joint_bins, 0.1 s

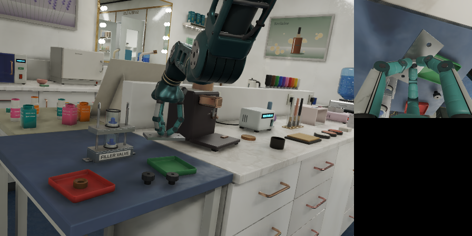R joints 61 34 65 11 -60 163, 365 -477 963, 0 0 -100, -70 72 -1, 10, tips 0 -11 151, 13 8 152, -12 7 151. Torso joints 814. Camera 104 344 1160, 26 -95 -18, -95 -28 11

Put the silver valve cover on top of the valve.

127 130 140 127 114 130 14 128 128 128 128 128 128 128 129 129 128
